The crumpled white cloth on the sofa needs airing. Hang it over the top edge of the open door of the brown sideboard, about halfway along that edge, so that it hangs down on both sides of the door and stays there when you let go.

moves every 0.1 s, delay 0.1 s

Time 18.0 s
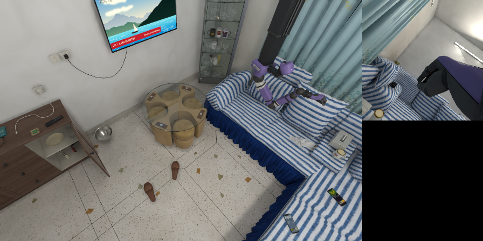C552 R842802535562562452549422462000t515544621i522554620m504551623r487552619l472554607e762865592

R501544500505500507500t500468501i500525503m499532501r500528501l500527499
R501552499506500508500t500472500i499524501m500523500r501520500l501520499
R501554499507500509500t500484499m501514498r501511499
R501554498507500509500t500494499r500508498l501507498
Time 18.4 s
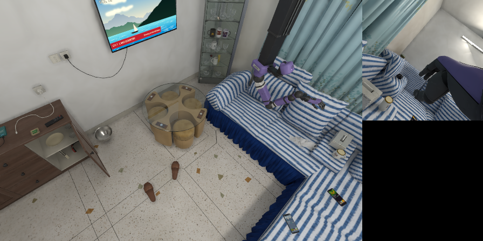C552 R842821535555572457557430456051t515514623i522580624m504580624r488578621l471580607e756872597

R502554499507500510500
R502555499508500510500t501500500i500500499
R502555499508500510500m500501500r500501500
R501555498508500510500
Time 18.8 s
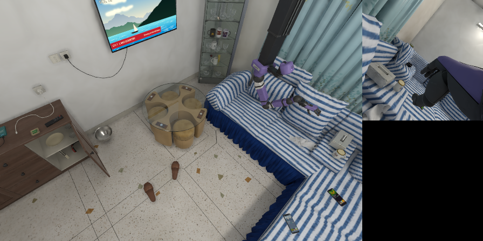C552 R843844535544583466566444449057t515511622i521584623m504583623r487584619l472585606e751876601

R501554499508500510500
R502554498508500510500
R502554498508500511500
R502555498508500511500
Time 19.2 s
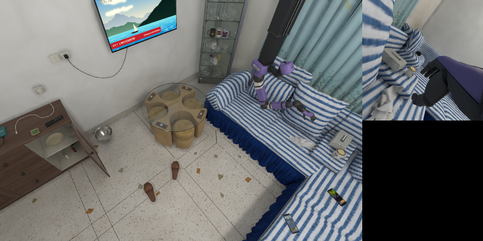C552 R843867535532592476573460444057t515512622i521584623m504584623r487584619l472585606e749878602

R502555499508500511500
R502554499508500510500
R502552499507500509500
R501550498506500507500
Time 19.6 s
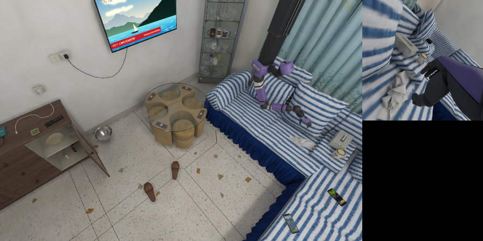C552 R843890535517598487577478440057t515512622i521584623m504584623r487584619l472585606e749878602

R501549499505500506500
R501548499504500506500
R502547500503500505500
R502544499503500504500
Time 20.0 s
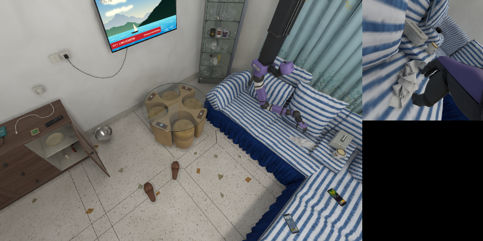C552 R843911534508600494579490439057t515512622i521584623m504584623r487584619l472585606e750877602

R500541499503500503500
R500531499502500502500
R500520500
R500509500500500501500
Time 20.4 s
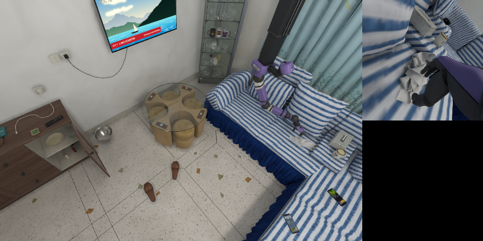C552 R844926534504600497579496439057t515512622i521584623m504584623r487584619l472585606e751876600

R500503500
hold
hold
R500508499t500505500i500495501m500496500r500496500l500496501
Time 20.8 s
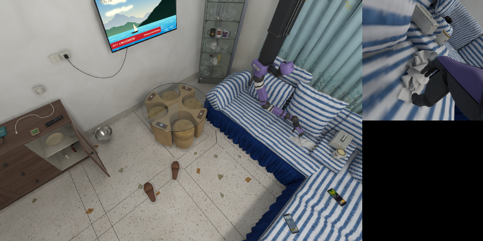C552 R844928534503600497579496439057t515512622i521584623m504584623r487584619l472585606e752876600

R500517497t500511499i499492501m500497500
R501526496500501500500t500503500i500496500m500497500r500497500l500498501
R501531495t500509498i500495499m500497499r500498500l500499500
R501532497t500497500i500502500m500498500r500499500
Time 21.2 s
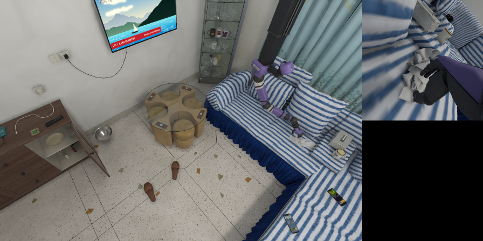C552 R844936533503600497579496439046t515518622i521578623m504581623r488580619l472582606e753874599

R500529498i500502500
R500524499
R500520499l500499500
R500514500
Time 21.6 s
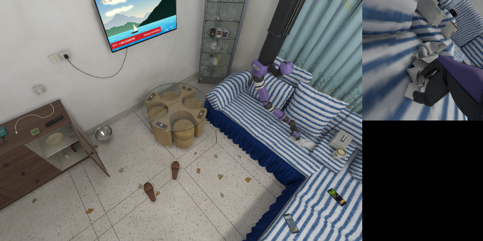C552 R844947532503600497579496439048t515516622i521579623m504579623r488580619l472581606e756871596

R500510500l501498501
hold
Rt500501500m499502500
R497508502t500502500l500502500
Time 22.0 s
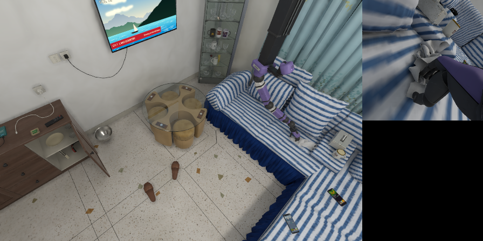C552 R845949532503600497579496439049t515515622i521579623m504577623r488579619l473579607e757870595

Rm499503500
hold
Rt500503500m500503501
hold
Rt500504500i500497500m500500501r500498500l500498500
R497505502t500506500i500495500m500496500r500495500l500495501
R497501502i500495500l500497501
R497500502i500495500m500496500r500495500l500497501
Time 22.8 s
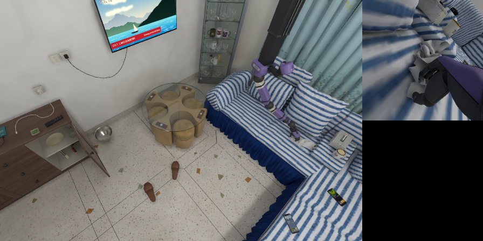C552 R845949532503600497579496439045t515516622i521576623m504577623r488577619l473578607e757871596

Ri500495500m500496500r500495500l500495501
Rt500503500i500495500m500496500r500495500
Rt500504500i500495500m500496500r500495500l500495500
Rt500504500i500495500m500496500r500495500
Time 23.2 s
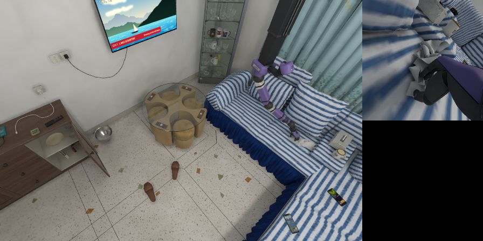C552 R844948532503600497579496439035t515521622i521570623m504573623r488571619l473573608e756871596

Rt500504500i500495500m500496500r500495500l500497500
Rt500504500i500494500m500495500r500495500l500494500
Rt500505500i500494499m500495500r500495500l500494500
Rt500505500i500494499m500495500r500495500l500495500
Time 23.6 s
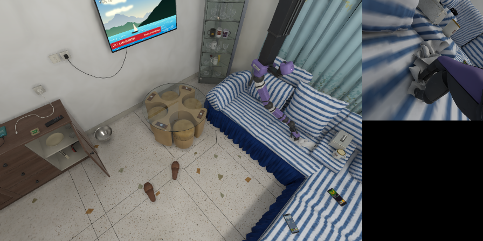C552 R844948532503600497579496439025t515526622i521564623m504568623r488565619l472568608e756871596

Rt500505500m500495500r500495500l500495500
Rt500505500m500495500r500495500l500496500
Rt500505500m500495500r500495500l500495500
Rt500505500i500497499m500495500r500495500l500495500
